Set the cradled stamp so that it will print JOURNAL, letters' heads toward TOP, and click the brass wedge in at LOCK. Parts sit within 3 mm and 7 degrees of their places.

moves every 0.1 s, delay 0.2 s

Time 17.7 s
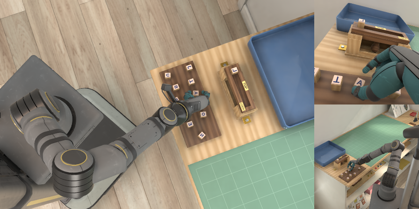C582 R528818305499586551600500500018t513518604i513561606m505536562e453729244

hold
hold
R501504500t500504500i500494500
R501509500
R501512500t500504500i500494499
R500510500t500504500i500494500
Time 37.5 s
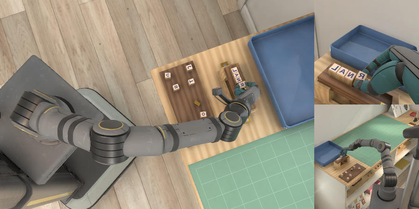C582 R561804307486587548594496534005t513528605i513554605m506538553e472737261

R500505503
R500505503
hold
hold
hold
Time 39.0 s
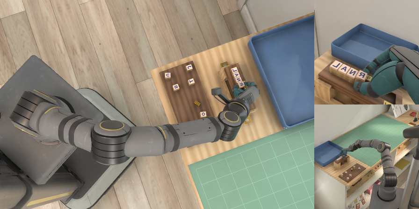C582 R560806308486587548594496534009t513525604i513556606m506538553e472738261

R471481507500502500500t500498500m500500505
R458489509500504500500t500501500m500499504
R451497510500506501500m500499503
R447504510499509502500m500500502
R445509511499511502500t500501500
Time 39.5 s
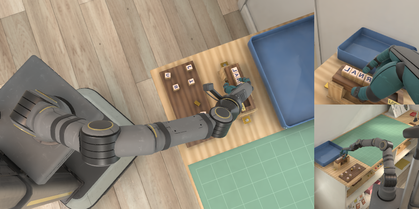C582 R551800310488587549595496531019t513517604i513561606m506536561e463726259

R441512512499513502500
R438516512500514502500
R435520513500514503500
R435524513500514503500
R441527512499511503500
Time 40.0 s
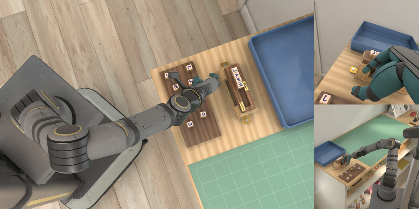C582 R530803314494587550599497516018t513518604i513561606m506537562e451719256

R452528510500508502500
R469525507
R483521504
R493514502
hold
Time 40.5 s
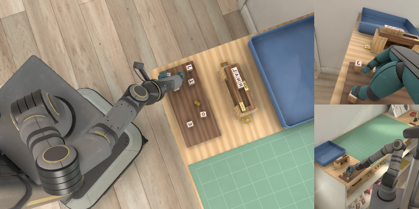C582 R507815319499586550600500501018t513518604i513561606m506537562e448725243

hold
hold
hold
R501507500500499500500t500505500i500494500
R500513500500498500500
R500516500t500505500i500494500
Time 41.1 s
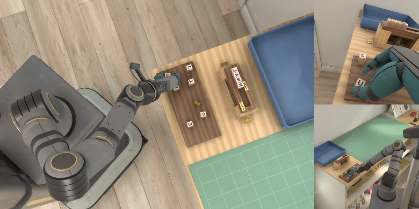C582 R506817319499586550600501501018t513518604i513561606m506537562e450728242

R500513500499498500500t500504500i500494500
R501508500t500504500i500494500
Rt500504500i501493500
R500501500500500500500t500501500i500496499
Rt500505498i501493497m500500499
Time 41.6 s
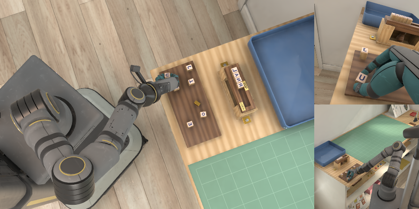C582 R506822319498587550600501504008t513524605i513552606m506537562e453732240

Rt501510497i502490496m500500497
R501499501t501512496i502490496
R501492501t501512497m500500497
R502483501m500500497
R506469499500499500500
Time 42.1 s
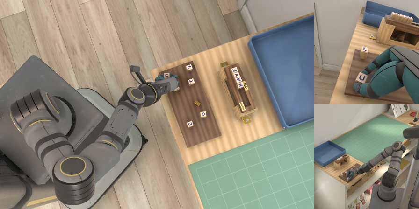C582 R506823319498587550600501503006t513524604i514550605m506537560e453732240

R513457497500497500500m500500497
R528453493500494500500
R543455489500491500500
R555464487500489500500m500500498
R560472485500489500500
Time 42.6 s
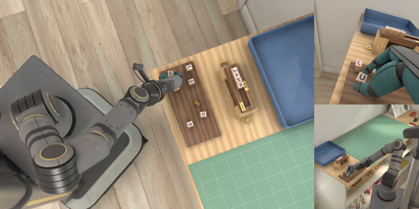C582 R511808318496587550600501507006t513525604i514550605m506537556e443717251

R561481485500488500500
R560487484500489500500m500501498
R559492485500489500500
R557496485500491499500
R554498486500492499500
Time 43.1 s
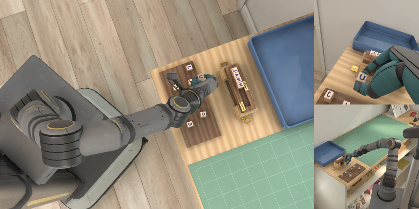C582 R535798311487587549597501524006t513525604i514550605m506538553e454719259

R551500486500494499500
R545502488500496500500
R538503490
R527505493500499499500
R518506496
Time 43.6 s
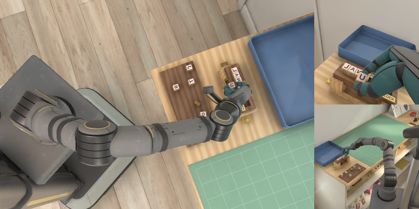C582 R556798305482586547594501534007t513525604i514550605m506538552e469733261

R510505498
hold
hold
hold
hold
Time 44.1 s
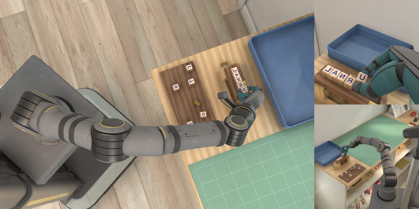C582 R562800303482587547594500535007t513525604i514550605m506538552e472738262

R500502501499502500500
R501505502498504501500
R501509502498504501500t502511497i501490497
R500511503
R500511501
R499509501
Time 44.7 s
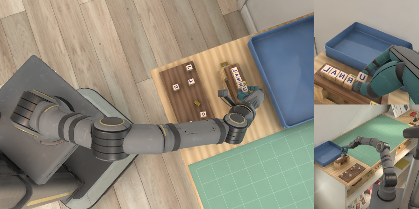C582 R562802304484587546595502531007t513525604i513551605m506538552e472737263

R500507501
R500506501
R500505501
R500505502
hold
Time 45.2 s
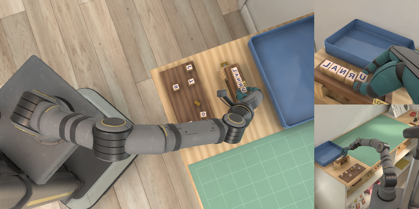C582 R562805304484587546595501531007t514525604i513550605m506538552e473738263

R500503502
hold
hold
hold
Rt500506499i501495499
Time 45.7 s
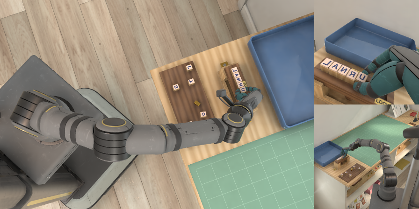C582 R562806304484587546595501531007t514525604i513550605m506538552e473739263

R500502501t500499500i500499500
Ri500501500
Rt500499500i499502500
Rt500499500i499503500
R500500501t500498500i499504500
R499493501t500493500i500512500m500499504
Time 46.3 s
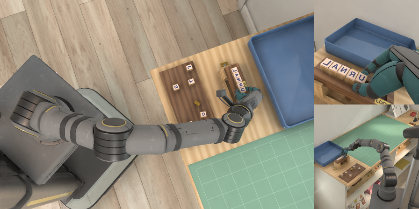C582 R562806304484587546595501531009t514522605i513551605m506538552e473739263

R496484499t499492500i500513500m500499503
R485478492500501500500t499496500i500509500m500499506
R472478483501503500500t499500500i500502500m500499506
R460489476501506500500t500502500i500498500m499500505
R452501472502508500500m499500504
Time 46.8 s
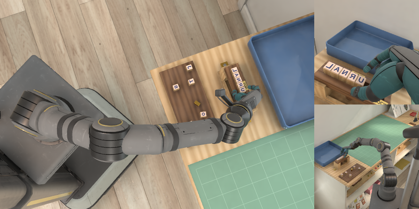C582 R558801302484587546596501530021t513516605i513563605m506536559e469733261

R448516470502510500500t500501500
R447528469502511501500m500500501
R456538474501510501500
R467543481501508501500
R482539490501505500500
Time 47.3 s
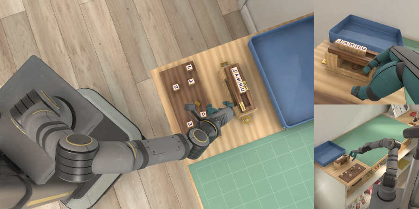C582 R538807290492586550599500516019t513517605i513561605m505536562e453724249

R492531495
R498518499
hold
hold
hold
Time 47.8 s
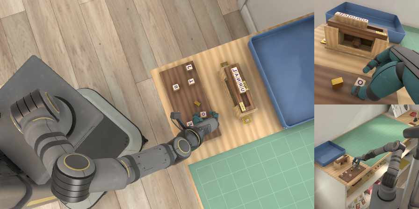C582 R534819288494585552599500511019t513517605i513561605m505536562e453731241

R500500501
hold
R500503501t500506500i500496500
R500507501
R500510500t500506500i500496500
R501510500t500505500i500496500
R501508500t500504500i500496500
Rt500505500i500496500
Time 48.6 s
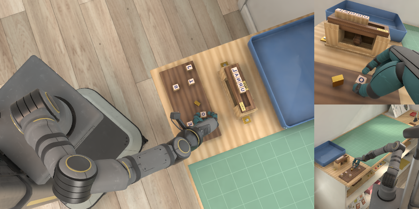C582 R534821288494586551599500512010t513524605i513557605m505536562e453733240

Rt500505500i500496500
Rt500502499i500499500
R500500501t500505498i501495499m500500499
Rt500510496i501491497m500500498
R500495501t500511496i501489496m500500497
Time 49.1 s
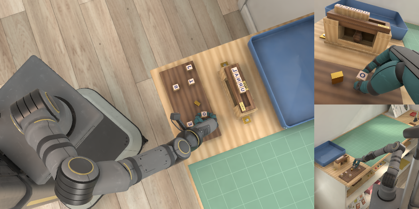C582 R534823288494585552599500512006t513527605i513555606m505536562e454734240

R501486501i501490497
R507473503500498500500t501511497m500500497
R518460508500494500500
R532454513500490500500m500500497
R543456518500487500500
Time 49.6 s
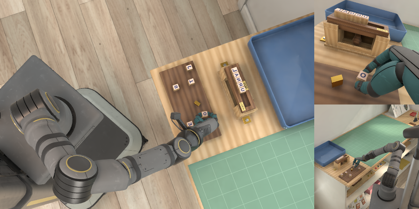C582 R535817288493585552599500512004t513528604i513554605m505536558e453729243

R549464521500487500500
R550472521500488500500t501510497i501489497m500500498
R546480519500490500500
R540486517500493500500
R531492513500496500500i502489497m500501498
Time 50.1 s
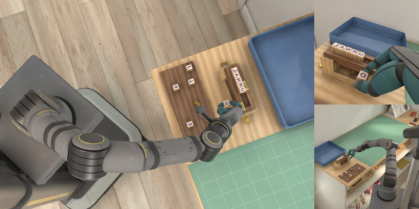C582 R552802295484585550596500529004t513528604i513554605m505536555e466732256

R523498510
R514501506
R507502503
hold
hold
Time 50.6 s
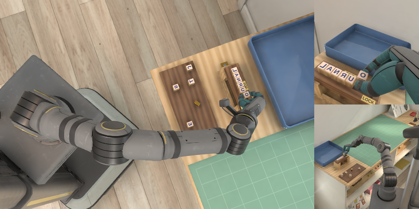C582 R563800299481585549594501535005t513528604i513554605m505537553e473740261

R500500501
hold
R500500501500500499500
R499500501501501496500
R498501500503501493500
R498504500503501493500
R498506501
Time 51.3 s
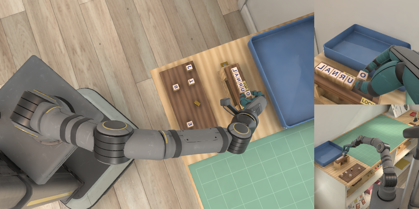C582 R564800300484585549594498534005t513528604i513554605m505537553e472739260

R499509502
R500510502
R500510502
R500509501
R500508501
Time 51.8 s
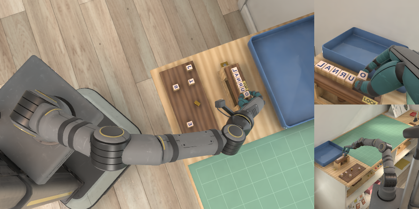C582 R563803300488585552594493533005t513528604i513554605m505537553e472740258

R499507501
R499506502
R499506502
R500505503
R500504503
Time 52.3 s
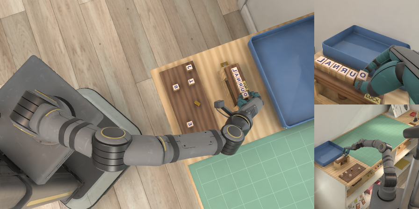C582 R563806300489585552594492533005t513527604i513553605m505537553e472741257

hold
hold
R500500502
R501497501
R501493500t502511497i501491497
R501488499
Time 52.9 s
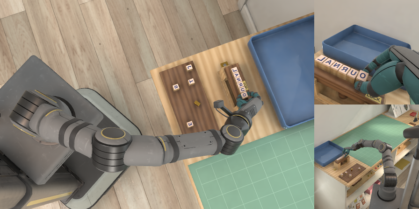C582 R563806300489585552594492533005t513527604i513553605m505537553e472741257

R501485498
R501485498
R501489499
R500494500
hold
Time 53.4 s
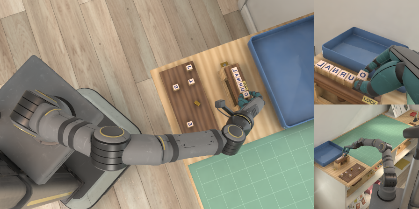C582 R563801300488585551594493533005t514528604i513553605m505537553e471739258

hold
hold
R495494497
R488491490
R474497477499500502500
R461510465498500504500
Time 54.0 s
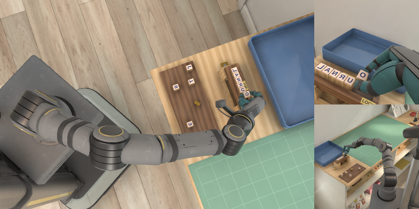C582 R563800299488585551594493533005t514528604i513553605m505537553e470737257

R452527457497500507500
R450539455496500509500
R457549462497500509500
R467552471497500507500
R480545483e501518483
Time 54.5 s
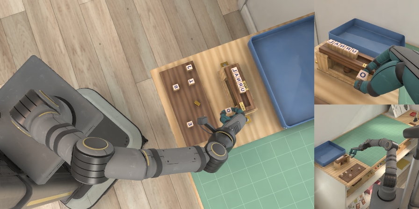C582 R546807284483586549595500533005t514528604i513553605m505537553e460732248

R490533492499499502500
R497520498
R500511500
hold
hold
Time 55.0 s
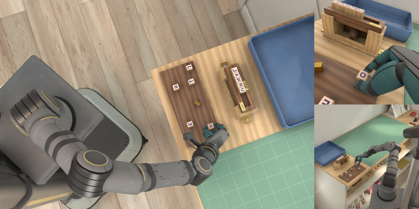C582 R539823278478585547594506533005t514528604i513553605m505537553e461738243

hold
R500501501t500507498i501492498
Rt500503499i500497499
Rt500499500i500501500
Rt500499500i500501500
Rt500498500i500502500
R500499501t500498500i500502500
R500492500t500493500i500505500m500500501
R500484500500501499500t500493500i500505500m500499505
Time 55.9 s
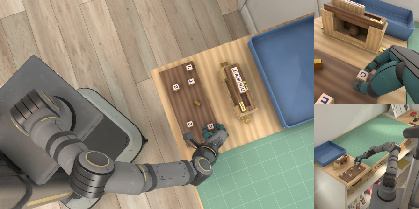C582 R539824278478585547594506533009t513525604i513556605m505537553e461738243

R500476500501502497500m500500505
R500476500502502496500t499497500m500500505
R500488500502501496500m500500505
R501501500
R501508501m500500502
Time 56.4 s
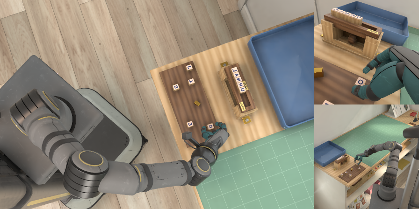C582 R539816278482585549595502531018t513518605i513561605m505537559e458734243

Rm500500501
Rm500500501
R500500500
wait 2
R500506501500501500500t500505500i500495500
R501511501
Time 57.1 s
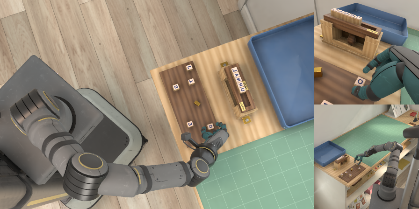C582 R539818278483585549595501532018t513518605i513561605m505536562e458736242

R501514501t500505500i500495500
R501512501t500505500i500495500
Rt500504500i500495500
Rt500504500i500494500
Rt500501500i501494500
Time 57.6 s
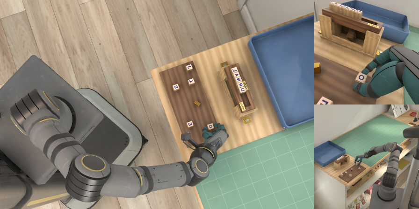C582 R539823278483585550595501531008t513525605i513554606m505536562e459738241

Rt500504499i500496499
Rt500508497i501493497m500500498
R500499501t501512496i502490496m500500497
R500490501
R502479503t501511497i502490497m500500497
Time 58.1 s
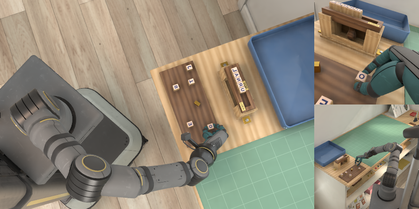C582 R539823278483585550595501531006t513526604i513552605m505537560e459739241

R512463511500499500500
R523453521500498500500m500500497
R537451534500497500500
R546457542
R548467545500498500500m500500498
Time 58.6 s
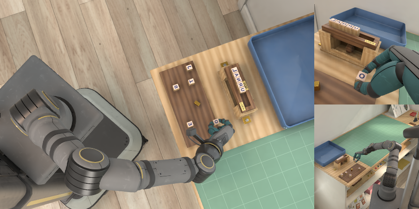C582 R545809283483585549595501532005t513526604i514552605m505537556e461733247

R545477542
R534488532500499499500
R524496522t502511497m500501498
R512501512
R506501505
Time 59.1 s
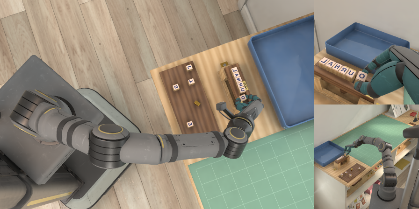C582 R562800298481585549594501535005t513526604i514552605m505537554e472739260

hold
hold
hold
R500503501500502499500
R499506501500503499500
R499509501
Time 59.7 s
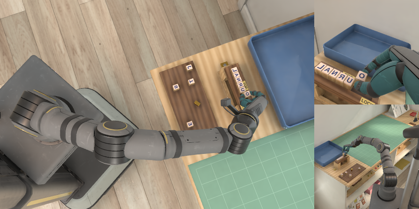C582 R564800299482585549594500534006t513526604i514552605m505538553e473740261

R499511501
R500510501
R500509501
R500508501
R500507502
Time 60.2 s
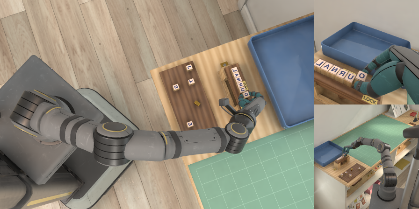C582 R564804300484585549595499532006t513526604i514552605m505538553e473740260

R499506502
R499505503
R500504503
R500502502
hold
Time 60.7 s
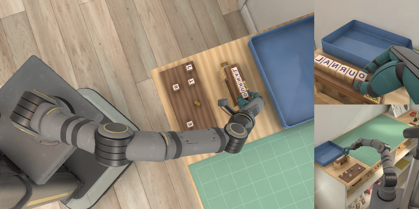C582 R563806300484585549595499532006t514526604i514552605m505538553e474741260

hold
R500499501
R500495500
R501491499
R501487498
